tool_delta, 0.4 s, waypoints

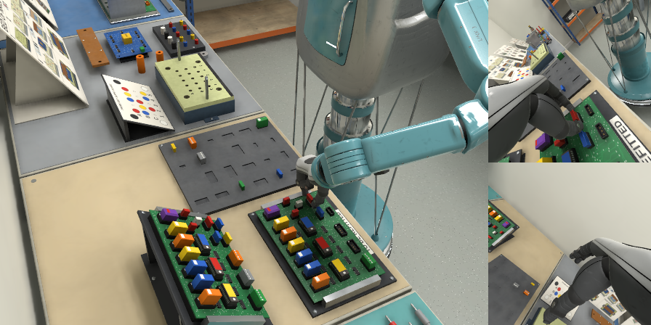R -61 388 936, 0 100 0, -91 0 -42, 96, tips 15 -12 123, 21 106 124, 4 106 125. L 150 745 722, 0 100 2, 45 2 -90, 12, tips 16 -27 124, 16 -64 125, 7 -44 63. Base. Camera 780, 1 67 74, 100 -1 0

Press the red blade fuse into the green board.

R500500500 L501501493498500500503t500500500i500497500m500501507 B500500500
